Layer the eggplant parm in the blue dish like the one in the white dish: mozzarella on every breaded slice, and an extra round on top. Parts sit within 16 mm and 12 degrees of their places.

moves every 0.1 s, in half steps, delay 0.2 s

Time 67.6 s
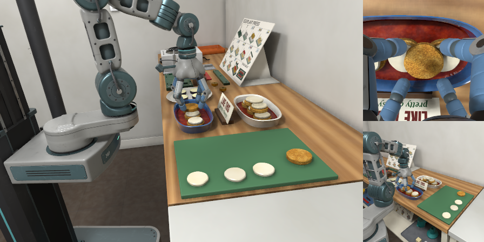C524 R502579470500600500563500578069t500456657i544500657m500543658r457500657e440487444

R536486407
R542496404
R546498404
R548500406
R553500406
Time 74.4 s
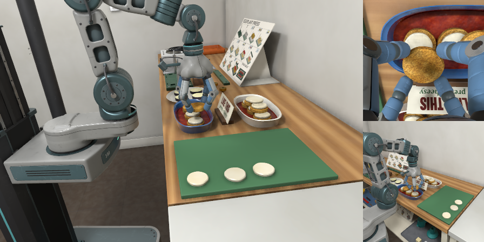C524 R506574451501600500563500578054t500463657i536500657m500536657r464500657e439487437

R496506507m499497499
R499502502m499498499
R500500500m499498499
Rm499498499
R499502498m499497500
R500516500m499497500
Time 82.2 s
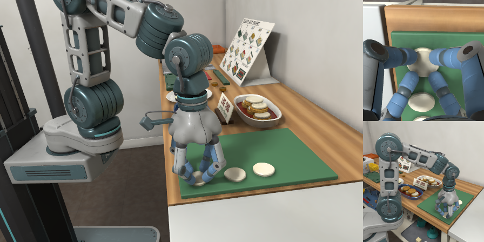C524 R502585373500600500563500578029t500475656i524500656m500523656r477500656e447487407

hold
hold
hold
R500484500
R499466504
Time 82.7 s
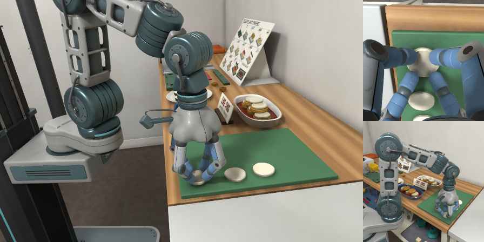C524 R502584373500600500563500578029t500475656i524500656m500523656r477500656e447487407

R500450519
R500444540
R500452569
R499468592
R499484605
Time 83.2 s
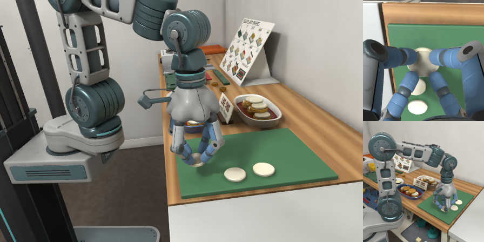C524 R502574379501600500563500578029t500475656i524500656m500523656r477500656e443487411

R500494609
R500500609
R500500609e482504543
R499500611
R499500611
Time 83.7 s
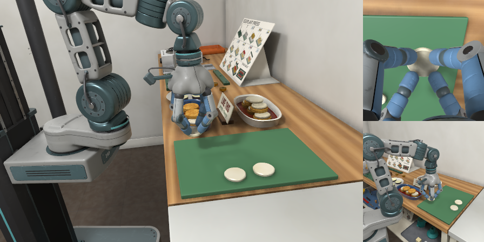C524 R502571407500600499563500578029t500475656i524500656m500523656r477500656e435487423

R500500609
R500500609
R500500609
R498500609
R500500609
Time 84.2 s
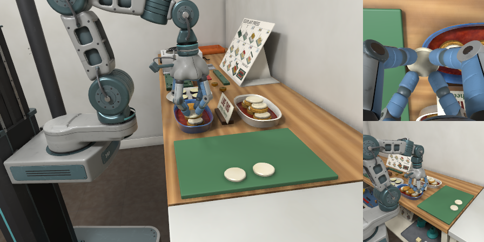C524 R502571436500600499563500578029t500475656i524500656m500523656r477500656e432488432

R499500607
R500502594
R499504580
R499506559
R500508540
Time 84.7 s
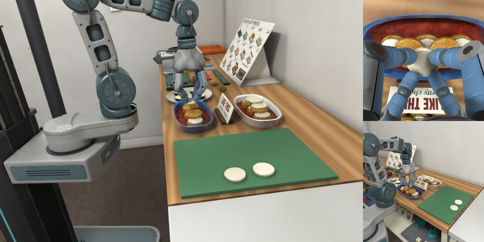C524 R502571461500600499563501578029t500475656i524500656m500523656r477500656e436487440

R500504519
hold
R500500500
hold
hold
R499514498
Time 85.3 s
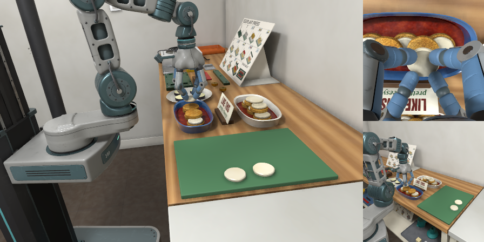C524 R502572470500600500563500578029t500475656i524500656m500523656r477500656e438487443

R499528498
R502530499
R500520500i491500496
R500510500t500502500i495500498m500495498r505500498
Rt500497501i502500500m500503500r497500500
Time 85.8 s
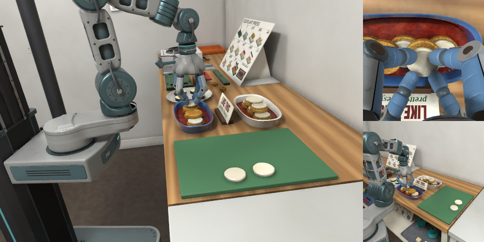C524 R502577470500600500563500578029t500475656i524500656m500523656r477500656e440487444

Rt500494501i507500501m500508501r492500501
Rt500493501i509500501m500509501r491500501
Rt500494501i507500501
Rt500498501m500503501
hold
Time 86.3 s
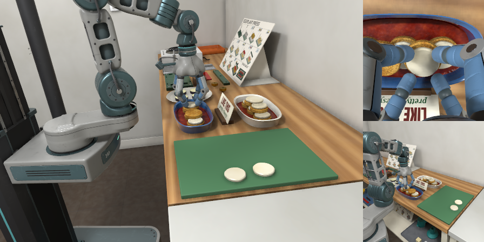C524 R502578470500600500563500578042t500469657i530500657m500530657r470500657e440487444

hold
R500486494t500493500i508500500m500508500r492500500
R502474485
R509474462
R515484435
R521492412
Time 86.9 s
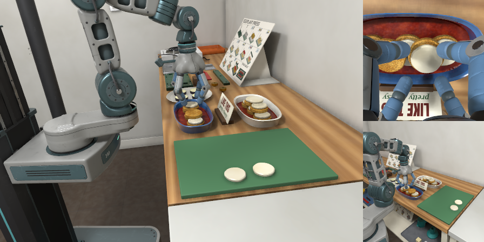C524 R503575468500600500562500578057t500462658i538500657m500538657r462500657e439487443

R524496401
R525498396
R524500394
R524500394
R524500394
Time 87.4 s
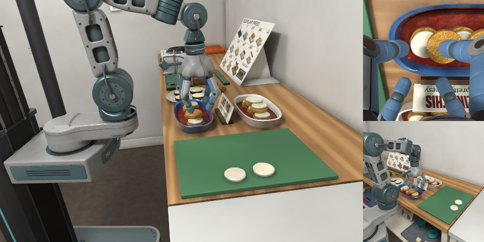C524 R508573444500600500562500578060t500461658i540500657m500540657r461500657e439487436

R524500394
R524500394
R524500394
R525500396
R525500396
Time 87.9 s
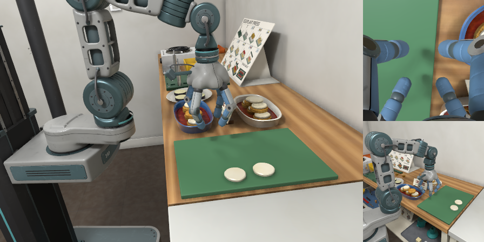C524 R515573416500600501562500578060t500461658i540500657m500540657r461500657e446487427

R525500396
R524504394
R523508399
R521518412
R517526432
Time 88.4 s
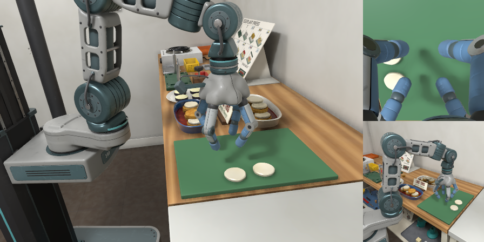C524 R521574388500600501562500578060t500461658i540500657m500540657r461500657e456488415

R510530457
R504530478
R502518493
hold
hold
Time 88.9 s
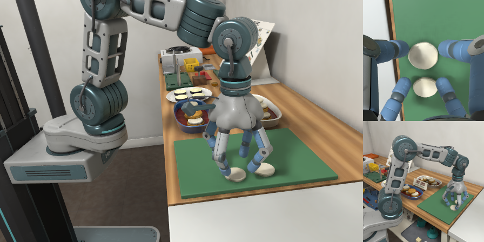C524 R524580374500600501562500578060t500461658i540500657m500540657r460500657e463491405

hold
hold
R500516500t500502500i498500500m500498500r502500500
R500530500t500505498i493500498m500493498r507500498
R500528500t500505500i496500500m500495500r505500500
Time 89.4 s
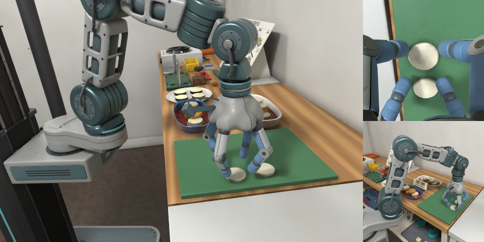C524 R524581374500600500563500578060t500461658i540500657m500540657r461500657e463491405

R500516500i496500500m500496500r504500500
Rt500500501i500500501m500500501r500500501
R500502500t500504499i494500499m500494499r506500499
Rt500502500i499500500m500498500r501500500
Rt500505498i494500498m500494498r506500498
